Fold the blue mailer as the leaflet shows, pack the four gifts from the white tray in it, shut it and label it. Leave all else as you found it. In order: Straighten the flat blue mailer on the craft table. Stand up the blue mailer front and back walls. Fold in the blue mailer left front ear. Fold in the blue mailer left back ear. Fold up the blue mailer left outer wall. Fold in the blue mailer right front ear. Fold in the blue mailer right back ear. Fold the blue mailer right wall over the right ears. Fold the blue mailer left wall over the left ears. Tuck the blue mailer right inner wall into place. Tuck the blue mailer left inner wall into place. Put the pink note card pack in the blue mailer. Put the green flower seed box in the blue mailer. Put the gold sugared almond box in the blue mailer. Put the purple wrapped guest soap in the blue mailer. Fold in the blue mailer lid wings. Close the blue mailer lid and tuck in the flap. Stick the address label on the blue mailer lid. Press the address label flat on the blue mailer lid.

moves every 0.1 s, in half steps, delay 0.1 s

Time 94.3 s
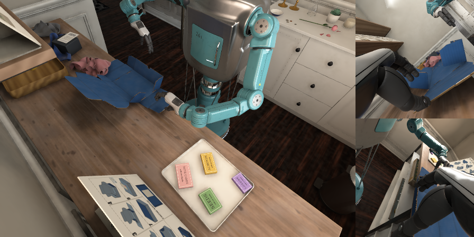C553 R458661502506599490556488418096t515490624i521604625m504605625e464623591 L489675408445573541559568456046t515484624i521423625m504422625e590662406

R435506493499516504500e494520487
R424508493497518505500e493524483
R418506493497520505500e489524478
R412508492499522504500e485524473
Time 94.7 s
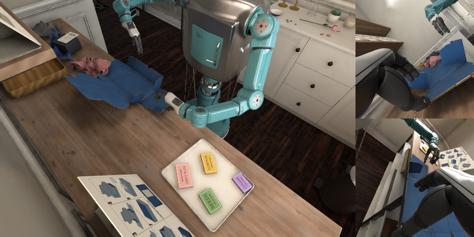C553 R443662500502599488545489412096t515490624i521604625m504605625e462627587 L489676408446573541559568456046t515484624i521423625m504422625e590663406

R409508491499522503500e482524470
R410508493499522503500e481522466
R410508493501520502500e477522461
R411506491501520502500e473518456
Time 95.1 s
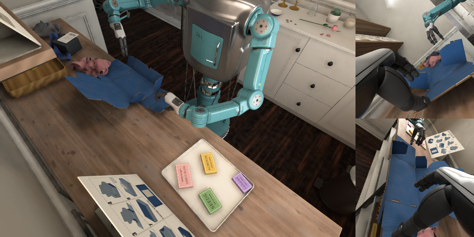C553 R424664499499599488531489406096t515490624i521604625m504604625e458632580 L489675408445573541559568456046t515484624i521423625m504422625e590662406

R413506490503520501500e471512455
R419504488504518499500e470506453
R423502489504516499500e470502451
R429498487504516499500
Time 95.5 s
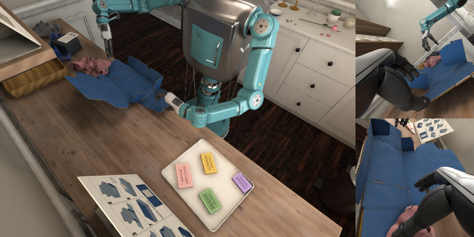C553 R406665497499599490519490402096t515490624i521604625m504604625e451634569 L489676408445573541559568456046t515484624i521423625m504422625e590663406

R433494488504514501500
R439492488506512500500
R446488488506512500500e474480458
R453486490506510500500e476476464
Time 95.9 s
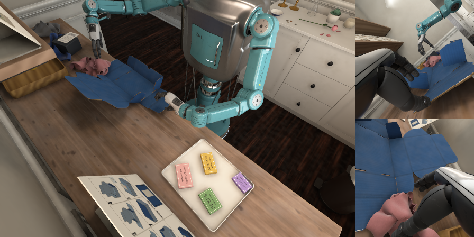C553 R393663494500600494509494401096t515490624i521604625m504604625e445631559 L489676408445573541559568456046t515484624i521423625m504422625e590663406

R458484492506510500500e479476467
R465486494506508500500e482478470
R471484495504506501500e486480475
R478486497504506501500e487484479
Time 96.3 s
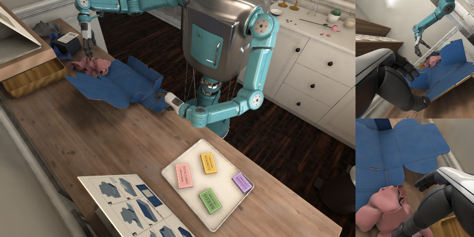C553 R386660493500600498504498400096t515490624i521604625m504604625e441626552 L489676408445573541559568456046t515484624i521423625m504422625e590662406

R482488497e491486484
R487492500502502499500
R494496500
hold
